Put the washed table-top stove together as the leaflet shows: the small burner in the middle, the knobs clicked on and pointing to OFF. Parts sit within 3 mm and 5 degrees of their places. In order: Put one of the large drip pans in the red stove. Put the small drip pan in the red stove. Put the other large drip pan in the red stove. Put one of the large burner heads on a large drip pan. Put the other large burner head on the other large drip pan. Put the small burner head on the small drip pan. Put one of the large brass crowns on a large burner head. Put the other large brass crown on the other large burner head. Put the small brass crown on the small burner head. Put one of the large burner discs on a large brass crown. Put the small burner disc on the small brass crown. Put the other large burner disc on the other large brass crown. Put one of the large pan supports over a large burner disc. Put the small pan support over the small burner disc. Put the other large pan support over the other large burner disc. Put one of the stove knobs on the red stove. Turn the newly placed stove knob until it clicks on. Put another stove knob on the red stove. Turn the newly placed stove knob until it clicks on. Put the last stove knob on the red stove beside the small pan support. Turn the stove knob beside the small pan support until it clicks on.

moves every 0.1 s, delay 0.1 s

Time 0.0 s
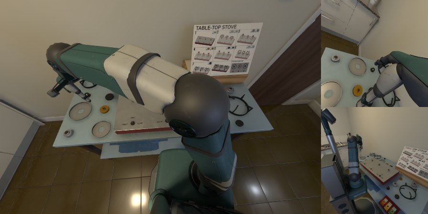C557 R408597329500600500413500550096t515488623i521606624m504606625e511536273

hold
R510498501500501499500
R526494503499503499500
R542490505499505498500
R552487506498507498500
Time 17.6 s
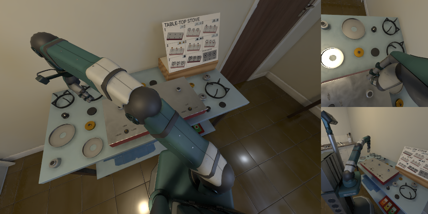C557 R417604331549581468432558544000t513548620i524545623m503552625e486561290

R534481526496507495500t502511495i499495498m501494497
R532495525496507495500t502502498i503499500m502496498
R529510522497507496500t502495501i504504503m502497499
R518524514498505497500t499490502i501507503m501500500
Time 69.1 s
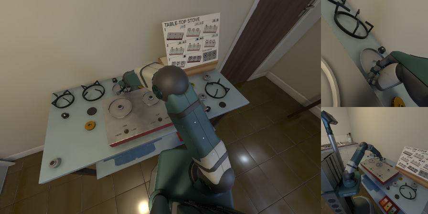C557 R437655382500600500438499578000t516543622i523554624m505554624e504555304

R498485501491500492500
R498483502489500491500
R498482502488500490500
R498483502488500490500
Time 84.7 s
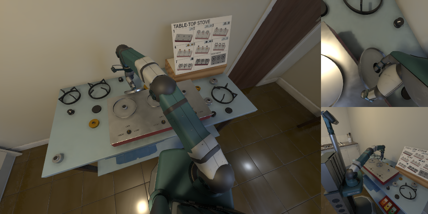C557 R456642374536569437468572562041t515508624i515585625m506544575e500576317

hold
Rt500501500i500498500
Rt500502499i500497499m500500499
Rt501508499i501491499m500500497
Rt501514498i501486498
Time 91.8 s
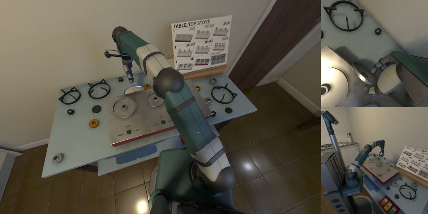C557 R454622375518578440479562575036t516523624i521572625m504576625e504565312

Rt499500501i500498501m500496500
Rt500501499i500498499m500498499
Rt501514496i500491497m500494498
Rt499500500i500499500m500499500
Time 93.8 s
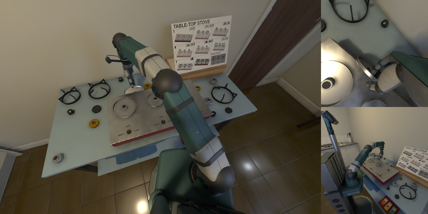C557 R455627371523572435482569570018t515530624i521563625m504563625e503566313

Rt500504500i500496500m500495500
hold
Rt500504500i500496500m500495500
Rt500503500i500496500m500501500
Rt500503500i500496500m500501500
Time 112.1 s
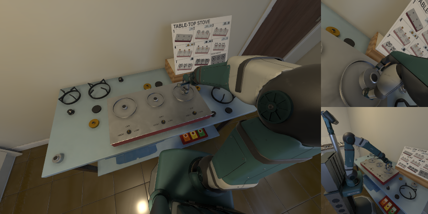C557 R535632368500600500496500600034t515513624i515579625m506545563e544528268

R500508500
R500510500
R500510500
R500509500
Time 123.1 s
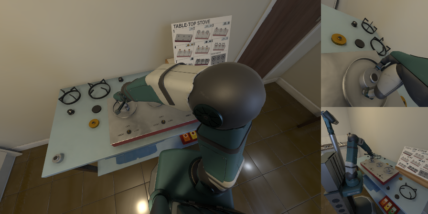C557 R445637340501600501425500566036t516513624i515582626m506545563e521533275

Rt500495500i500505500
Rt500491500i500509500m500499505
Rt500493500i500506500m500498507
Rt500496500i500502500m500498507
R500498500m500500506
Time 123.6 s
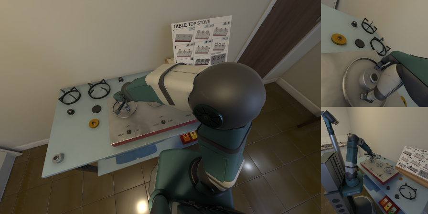C557 R445637340501600501425500566047t516505624i515589626m506544568e521533275

R500487499t499500500m500500505
R496476496500499500500t499506500i500497500
R484475486500495500500t500505500
R470483475500492500500t500505500i500496500
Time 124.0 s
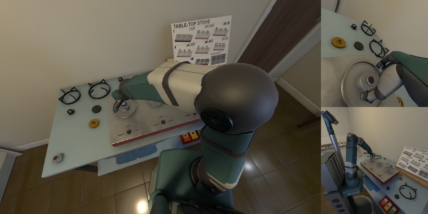C557 R443631339500600501424500565043t515507624i515587626m506543574e523532273

R460496467500490500500t500504500i500496500
R457506463500489500500i500496500
R455511462500489500500t500501500i500500499
R454512461500489501500t500504500i500496500m500500499
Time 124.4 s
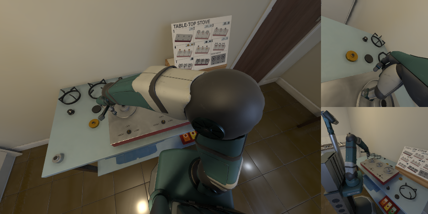C557 R428630326501600501416500554037t515511624i515583626m506543574e519532271

R454512460500489501500t500499500i500499500m500500501
R454513460500490501500t500504500i500495500m500500499
R455513460499490500500t500499500i500501500m500500501
R455513460499490500500i500501500
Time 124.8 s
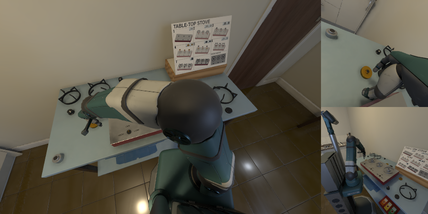C557 R409635311500600501408500540033t515513624i515580625m506543574e508537271

R455512460500491501500t500499500
R455512460500491501500
R455512460500492501500
R455513461499492501500
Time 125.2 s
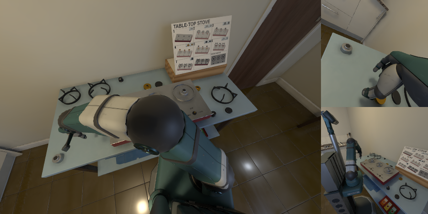C557 R391640296501600501404501528035t515512624i515581625m506543575e495544269

R455512461500493501500
R457512462500493501500
R461511466500494501500
R466511470500495501500
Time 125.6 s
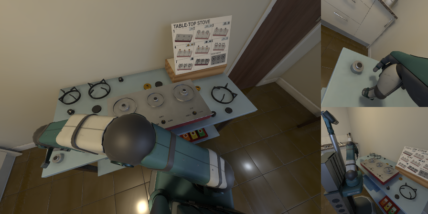C557 R373645281501600500402501517035t515513624i515581625m506543575e483554266

R477512479500497501500
R487514487500498501500
R494509495
R498504498
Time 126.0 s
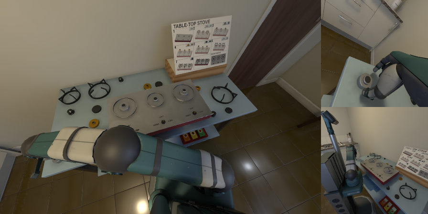C557 R365650274501600500401501513035t515513624i515581625m506543575e475563263

R500500499
hold
R500501500
R500507500
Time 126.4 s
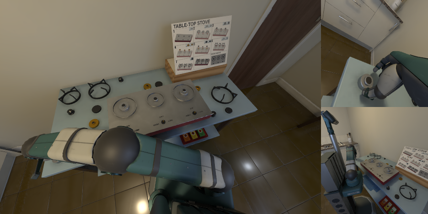C557 R364650273500600500401500513035t515513624i515581625m506543575e474564263

R501514500
R501517500
R501514500
R501508500
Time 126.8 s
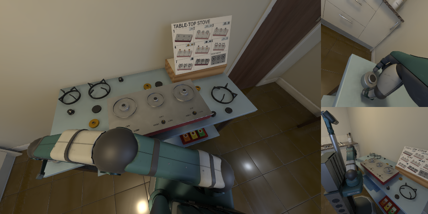C557 R365656273500600500401500513035t515513624i515581625m506543575e473565263

hold
hold
Rt500506500i500494500
Rt500512500i500488500
Rt500504500i500495500
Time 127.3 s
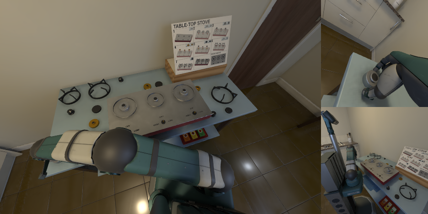C557 R365657273500600500401500513033t515514624i515580625m506543575e473566263

Rt500505499i500496499m500500499
Rt501508498i501493498m500500497
Rt501512498i501489498
R500498500t501510498m500500497
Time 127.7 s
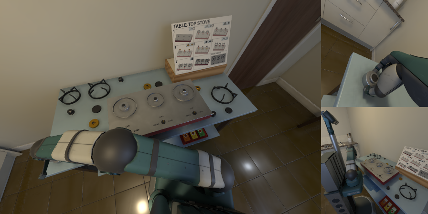C557 R365657273500600500401500513023t515520624i515573625m506543573e473566263

R501491500t501511498i501489498m500500497
R502481501m500500497
R506469504500501500500m500500497
R512460508500502500500m500500497
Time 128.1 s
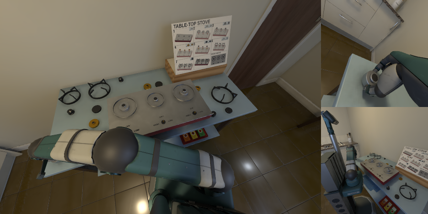C557 R365654274500600500401500513022t515521624i515573625m506543569e474564263

R524460515500503500500
R535467523500505500500m500500497
R543478528500506500500
R547486531500507499500t500510498m500500497
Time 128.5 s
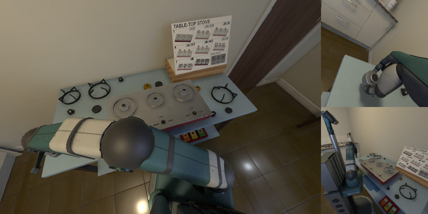C557 R374639279499600500401499517022t515521624i515573625m506543566e484553264

R549491532500507499500
R549492533500508499500
R549492533500508499500m500502499
R549492534500508499500
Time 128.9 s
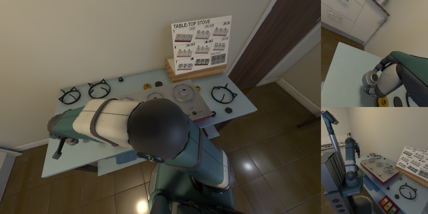C557 R393634291499600500404499527022t515521624i515573625m506543563e498541266

R550493534500509499500
R550493534500509499500
R550492534500510499500
R550492535500510499500
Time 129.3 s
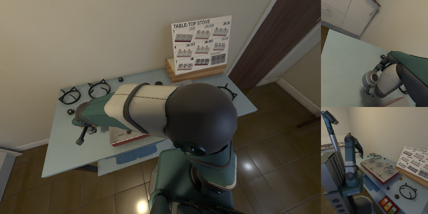C557 R413631304499600500408499539023t515521624i515573625m506545563e512534267

R550492535500511499500
R550492535500512499500
R550492535500512499500
R551493535500512499500
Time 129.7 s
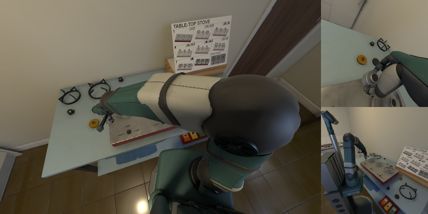C557 R433628317499600500415500553023t515521624i515573625m506545563e525530266

R551493535500513499500
R551492535500513499500
R551492535500514499500
R552492536501514500500
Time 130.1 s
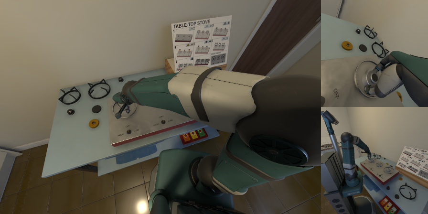C557 R453625330500600499426500567023t515521624i515573625m506545563e534528263

R552492536501514500500
R552493535500514499500
R551495534500515499500
R549500533500514499500
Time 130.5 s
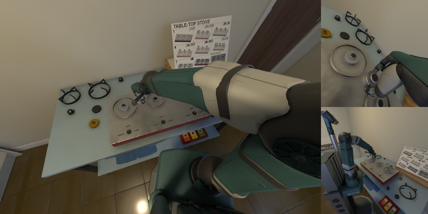C557 R473621343499600500441500580023t515521624i515573625m506545563e540527260

R540511527501511499500
R529522520501507499500
R517526511500504499500
R509522506
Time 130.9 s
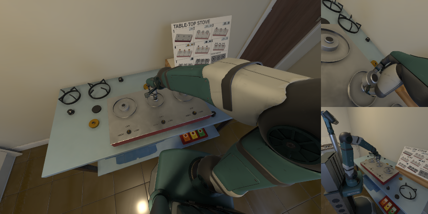C557 R488625352500600500454500589023t515521624i515573625m506545563e540527262

R504513502
R502505501
hold
hold
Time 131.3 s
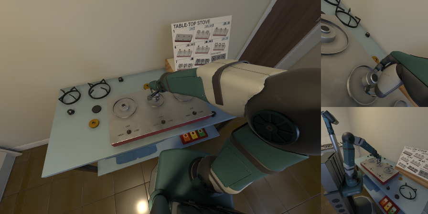C557 R490631354500600500455500589023t515521624i515573625m506545563e538528266

hold
hold
R500500500501499500500
R500501500502498499500
R500502500502498499500t502510498
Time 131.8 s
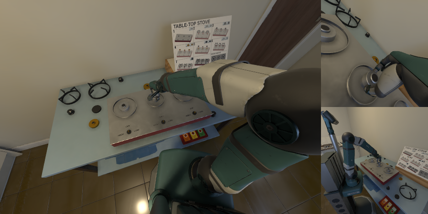C557 R490632354500600501454500589023t515521624i515573625m506545563e538528266

R500504500501498499500
R500507500
R500510500
R500511499
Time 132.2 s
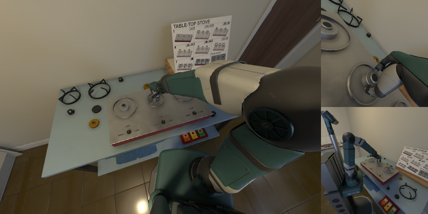C557 R490634354502600502452499588023t516521624i515573625m506545563e538528266

R500510499
R500506500
hold
hold
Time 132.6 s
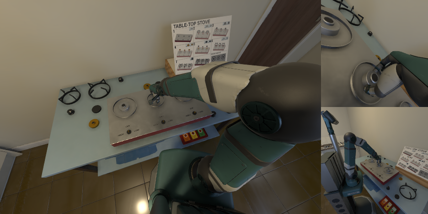C557 R490637354502600502452499588023t516521624i515573625m506545563e537528269

Rt500508499i501492499
Rt500503500i500497500
Rt500499500i500501500
Rt500497500i500503500
Rt500495500i500505500
Rt500493500i500507500m500499505
Ri500505500m500498507
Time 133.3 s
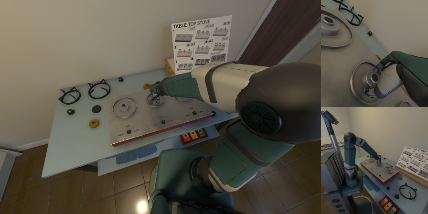C557 R490637354502600502452499588029t516517624i515577625m506545563e537528269

Rm500498507
Rm500500506
Rm500500505
R500498500
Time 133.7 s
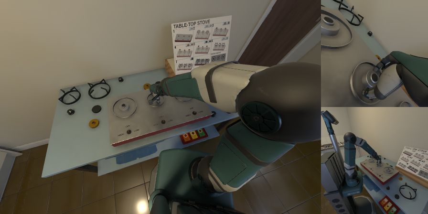C557 R490637354502600502452499588035t516513624i515581625m506543572e537528269

R499487500
R496475499500499500500t500494500i500506500
R482470494500495500500t500492500i500508500
R466474488500491500500
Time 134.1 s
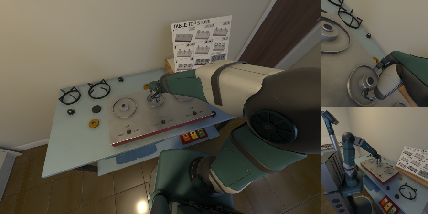C557 R489630354501600502451499587039t515509624i515584625m506543574e538528266

R453484485500489500500t500497500
R447494482499488500500
R443500481499487501500
R442501480499488501500
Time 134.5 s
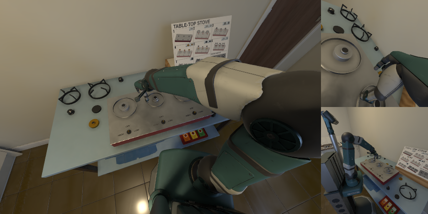C557 R470625348502600502438500578046t515505624i515589625m506543574e536528265

R442501479500488501500
R442501479500488501500
R442501480499489501500
R442501480499490501500
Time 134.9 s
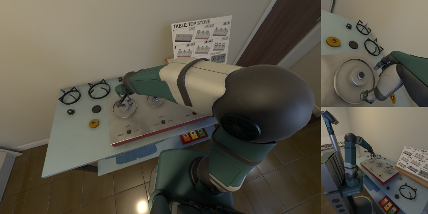C557 R447625341501600502426499567046t515505624i515589625m506543574e528529270

R442501479499490501500
R443500479499491501500
R443501479499491501500
R443503480500492501500
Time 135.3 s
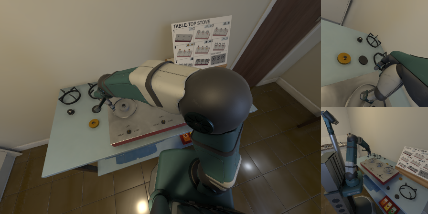C557 R424625334501600501417500556046t515505624i515589625m506543574e517534274

R445510480500492501500
R448518481500493501500
R456531484500495501500
R467541488500496501500
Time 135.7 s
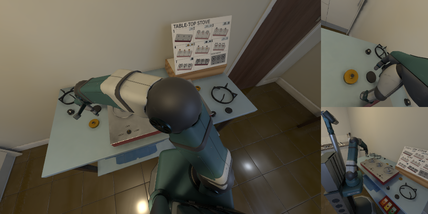C557 R403630326501600500412500547046t515505624i515589625m506543574e503541277

R480545492
R489543496500499501500
R496536498
R499527499
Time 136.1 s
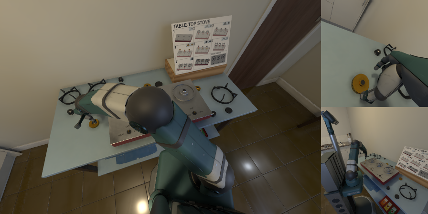C557 R395647324500600500410500544046t515505624i515589625m506543574e492550280

R501514499
hold
R500500500
hold
R500501500
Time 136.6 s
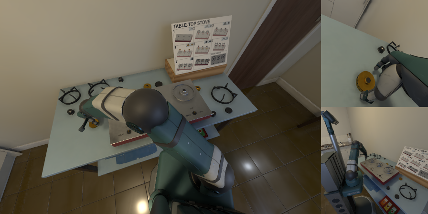C557 R395652324500600500410500544046t515505624i515589625m506543574e489552281

R500506500
R500512500
R500514501
R501513500
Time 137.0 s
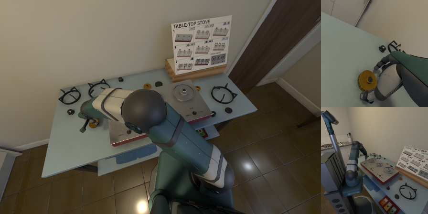C557 R395656324500600500410500544046t515505624i515589625m506543574e489553281

R501507500
hold
hold
R500500500t500512500i500488500
Rt500505500i500495500
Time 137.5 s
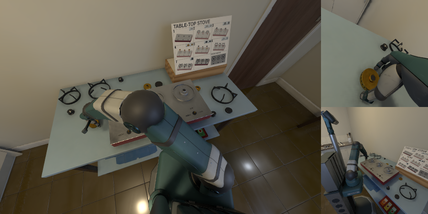C557 R395658324500600500410500545046t515505624i515588625m506543574e487555282

Rt500504500i500496500
Ri500498500
Rt500505500i501494500m500500499
Rt500509500i501490500m500500497
R500495500t501510499i501489499
R501486500t501511499i501489499m500500497
